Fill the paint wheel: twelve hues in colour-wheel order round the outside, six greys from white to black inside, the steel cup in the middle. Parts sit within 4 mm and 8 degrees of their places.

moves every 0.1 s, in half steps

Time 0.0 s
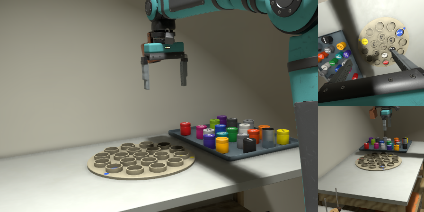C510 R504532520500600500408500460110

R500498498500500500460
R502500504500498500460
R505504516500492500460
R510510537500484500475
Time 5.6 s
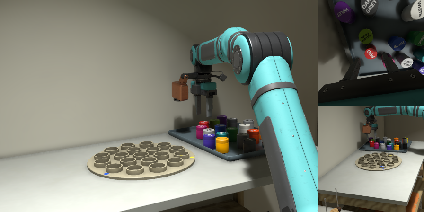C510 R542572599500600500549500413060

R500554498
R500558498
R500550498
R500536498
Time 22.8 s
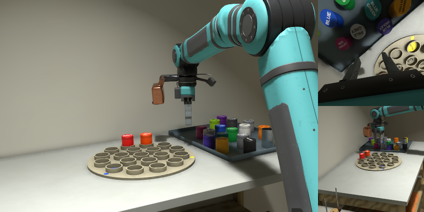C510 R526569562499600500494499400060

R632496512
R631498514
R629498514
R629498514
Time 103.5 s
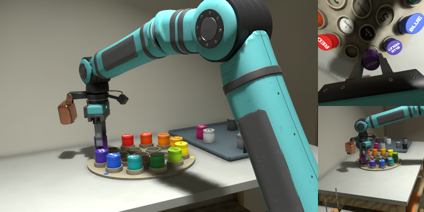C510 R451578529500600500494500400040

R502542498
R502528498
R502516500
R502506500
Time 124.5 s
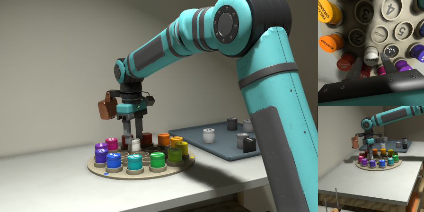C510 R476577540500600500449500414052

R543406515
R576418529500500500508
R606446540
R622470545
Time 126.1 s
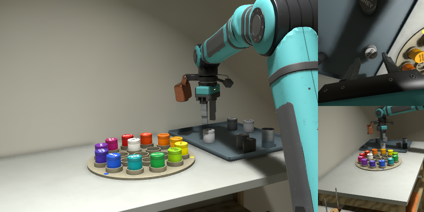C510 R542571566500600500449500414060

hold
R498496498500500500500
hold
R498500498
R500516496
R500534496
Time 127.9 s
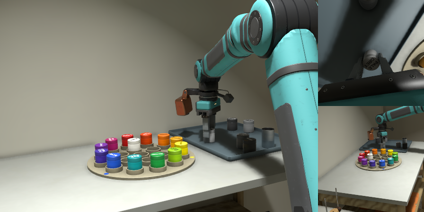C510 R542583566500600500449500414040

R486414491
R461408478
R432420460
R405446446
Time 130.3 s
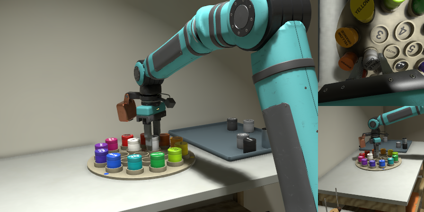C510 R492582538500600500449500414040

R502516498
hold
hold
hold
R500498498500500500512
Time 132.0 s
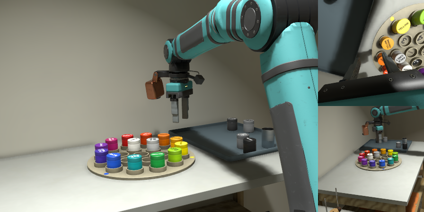C510 R519565555499600500449499414060

R618498573
R618498571
R618498571
R616498571
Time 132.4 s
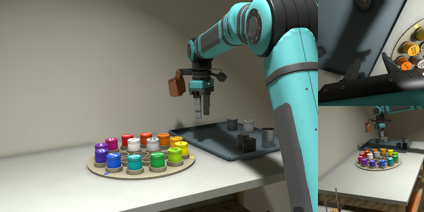C510 R539566568499600499449499414060

R616496571
R616496571
R618498571
R616502571
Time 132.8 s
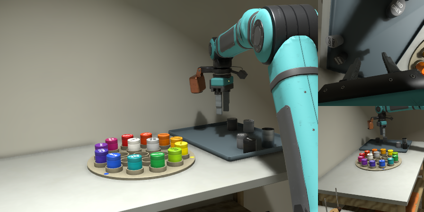C510 R559565581499600499449499414060

R614506571
R608514567
R599522560
R575524545
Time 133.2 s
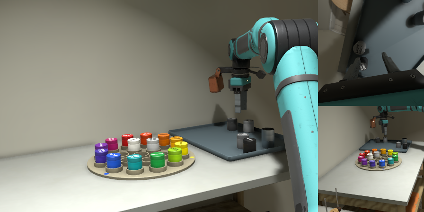C510 R579568593499600499449499414060

R552518531
R527508514
hold
hold
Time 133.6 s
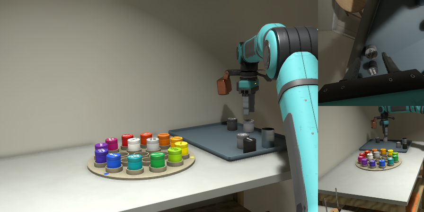C510 R586571597500600500449499414060

R498496498
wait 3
R496496496
hold
hold
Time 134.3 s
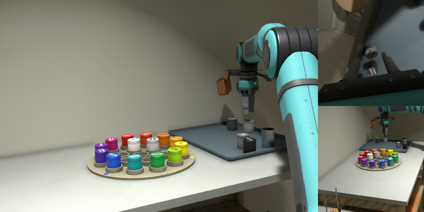C510 R585571597500600500449500414060

R498496498
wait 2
R498516498
R500534496
R500554496
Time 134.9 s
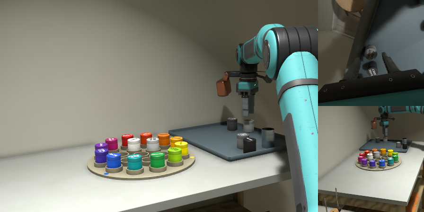C510 R585573597500600500449500414060

R500558496
R498550498
R498536498
R498518498
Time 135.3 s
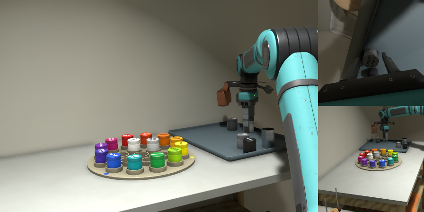C510 R585583597500600500449500414060

R500508498502500500476
hold
R500500498
R498498498500500500500
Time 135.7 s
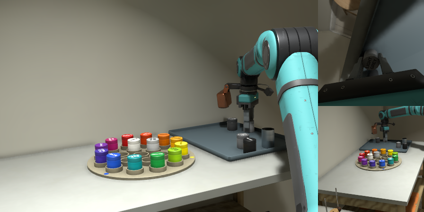C510 R585584597500600500449500414040

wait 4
R500484498500500500504
R498466496
R492432492
R483406481
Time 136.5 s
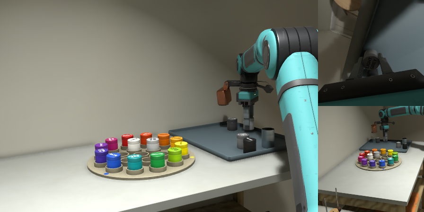C510 R585580597500600500449500414040

R456404461
R428424438
R405454420
R395476410
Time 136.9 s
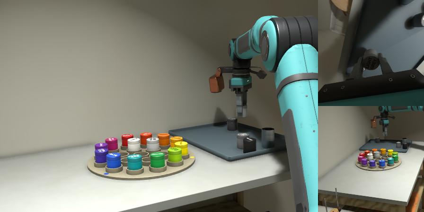C510 R575567588500600500449500414040

R391492407
R391496405
R391496407
R391496407
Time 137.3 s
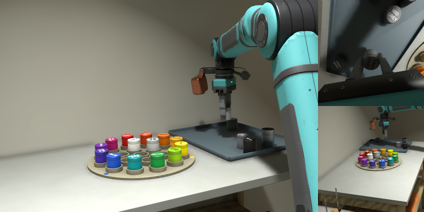C510 R556566572500600500449500414040

R391496407
R389498407
R391496405
R391496405
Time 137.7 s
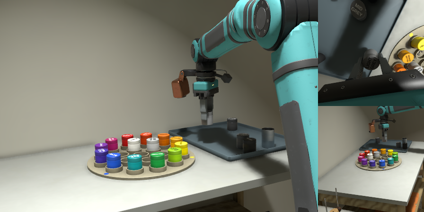C510 R537566557500600500449500414040

R391496407
R391498407
R391498407
R393500408
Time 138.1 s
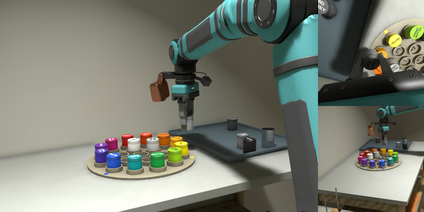C510 R518566541500600500449500414040

R397504412
R405510418
R426512437
R449510455
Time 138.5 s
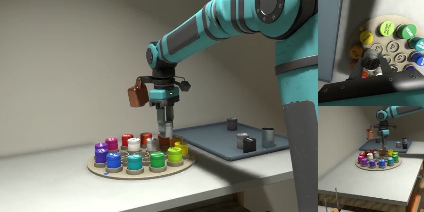C510 R502568527500600500449501414040

R473506476
hold
hold
hold
hold
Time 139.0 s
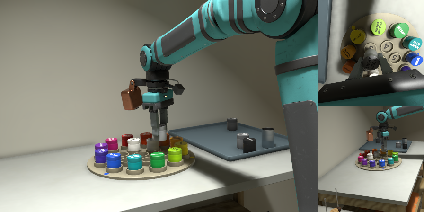C510 R498569524500600500449500414040

hold
hold
R504498500
hold
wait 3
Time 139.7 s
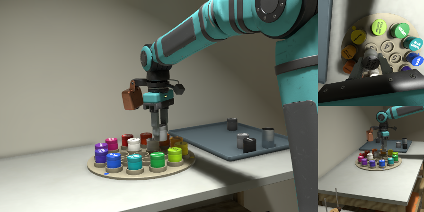C510 R498569524500600500449500414040

R502514498
R502534498
R502552498
R500558498
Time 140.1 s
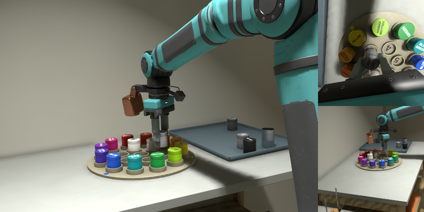C510 R499575524500600500449500414040

R500552498
R500542498
R500528498
R502518498
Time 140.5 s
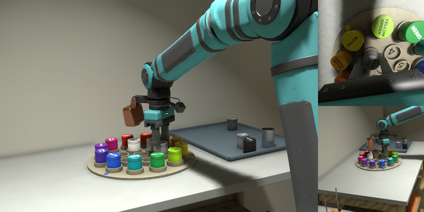C510 R499583524500600500449500414040

hold
hold
hold
R500498498500500500512
R500494498
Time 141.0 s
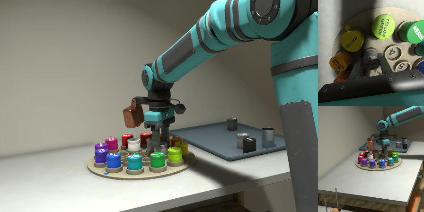C510 R499583524500600500449500414041

R500484498
R502466500
R506436500
R516410503
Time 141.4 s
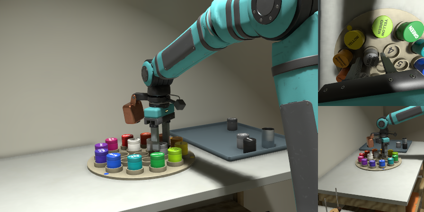C510 R499579524500600500449500414052

R545406511
R581418521500500500508
R610448531
R626472536
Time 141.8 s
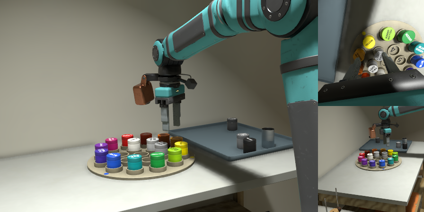C510 R510565527500600500449500414060

R632490538
R634496538
R634498536
R634498536
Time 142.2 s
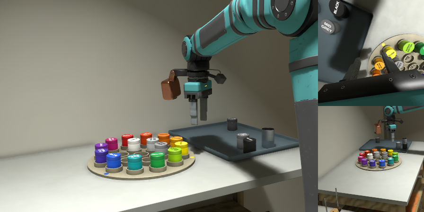C510 R533563534499600500449499414060

R632504536
R632510538
R624524535
R610532531
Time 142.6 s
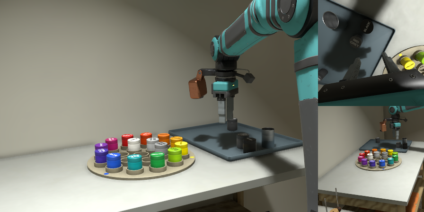C510 R555565541499600500449499414060

R583534521
R557526513
R530514506
hold
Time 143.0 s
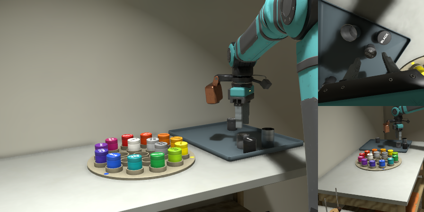C510 R567571544499600500449499414060

hold
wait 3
R498498498
R496498498
hold
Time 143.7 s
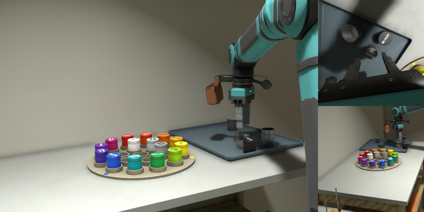C510 R567571544500600500449500414060

hold
hold
R498514496
R498534496
R498554496
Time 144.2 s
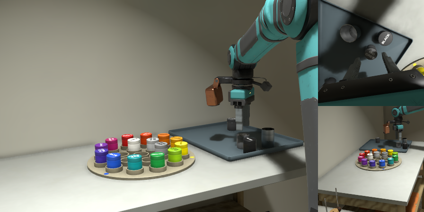C510 R567573544500600500449500414060

R500560498
R500550498
R500536498
R498520498
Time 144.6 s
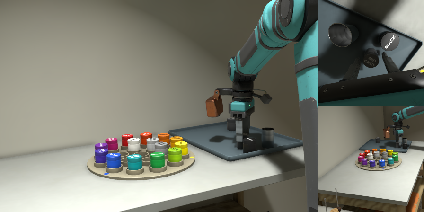C510 R567583544500600500449500414060

R498510498500500500476
hold
hold
R500500498
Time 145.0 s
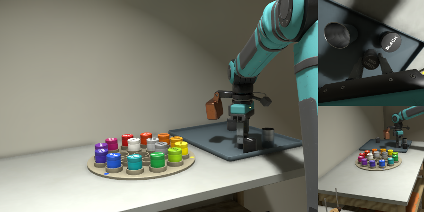C510 R567584544500600500449500414040

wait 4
R500486498500500500504
R498468498
R492434496
R481410489
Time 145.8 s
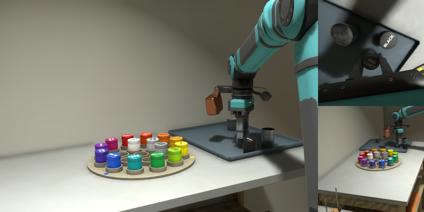C510 R567578544500600500449500414040

R451408477
R420424463
R393452452
R379474447
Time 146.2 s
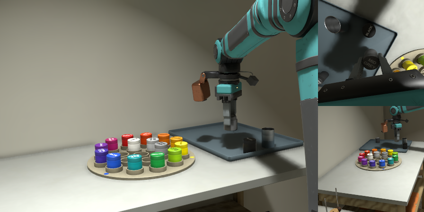C510 R553566538500600500449500414040

R375490445
R373496444
R373498444
R373496444
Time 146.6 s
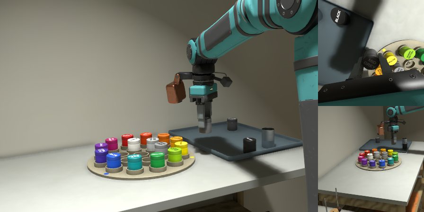C510 R531566529500600500449500414040

R373498444
R373498444
R373500446
R373502446
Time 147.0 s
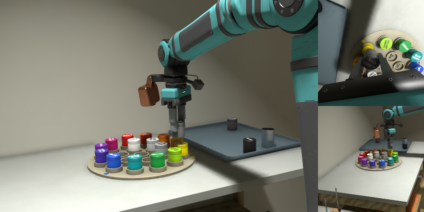C510 R509566520500600500449500414040

R379506449
R391512451
R416512463
R441510474
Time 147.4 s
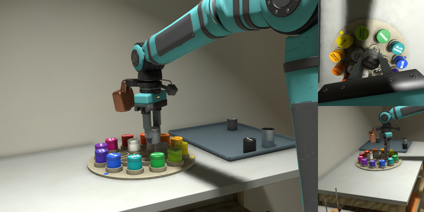C510 R492568512500600500449500414040

R469506486
hold
hold
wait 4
R504498500
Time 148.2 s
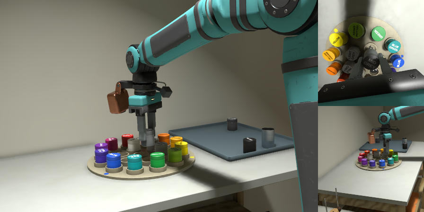C510 R489569511500600500449500414040

hold
hold
R502496498
hold
hold
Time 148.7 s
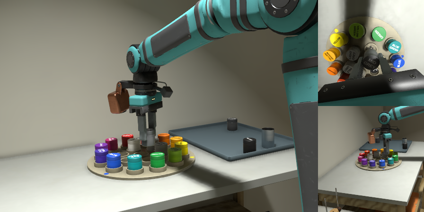C510 R489569511500600500449500414040

R502516498
R500534498
R500554498
R500558498
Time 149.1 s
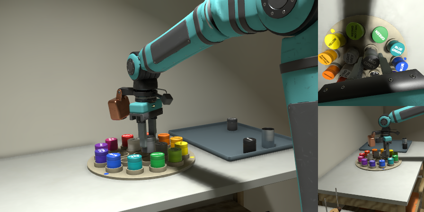C510 R489575511500600500449500414040

R502552498
R502542498
R502528498
R502518498
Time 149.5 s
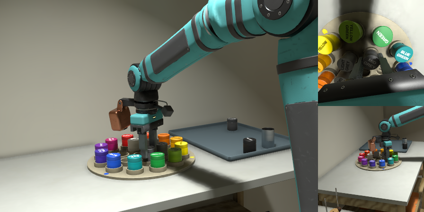C510 R489583511500600500449500414040

hold
hold
R500498500
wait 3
R502498498502500500512
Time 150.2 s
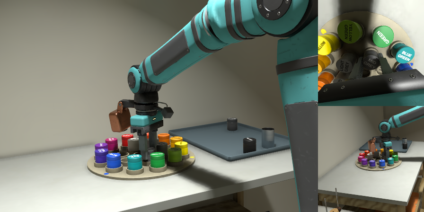C510 R489583511500600500449500414040

R502494498
R502484498
R502468500500500500500
R504442504
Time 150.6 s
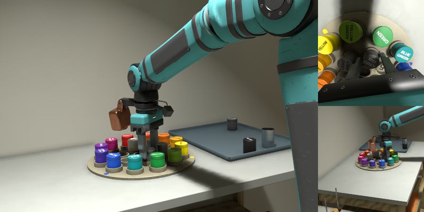C510 R489581511500600500449500414052

R511418513
R534414536500498500500
R556428561500494500508
R575456585500492500500
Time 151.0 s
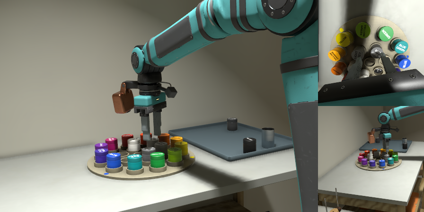C510 R494568516500600500450500413059

R583478595500488500500
R586490599500486500500
R586496599500484500500
R588498599500484498500
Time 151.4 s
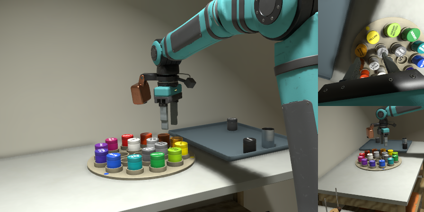C510 R508565533499600500457499410060

R586498599500484498500
R586498599502482498500
R586498599502482500500
R586498599502482500500
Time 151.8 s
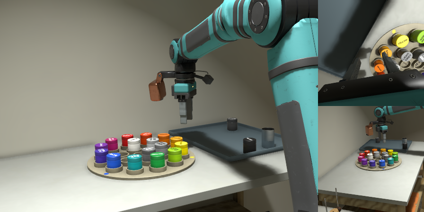C510 R523565551500600500467500406060

R586498599500482500500
R586498599500480498500
R586498599500480498500
R586498599502482498500
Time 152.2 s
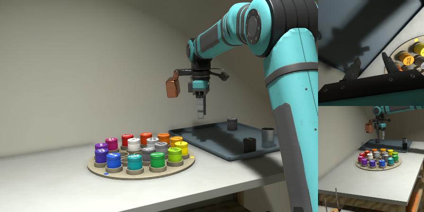C510 R538566569500600499478499402060

R586498597502482500500
R584498597502482500500
R584498599500482500500
R584502599500484498500
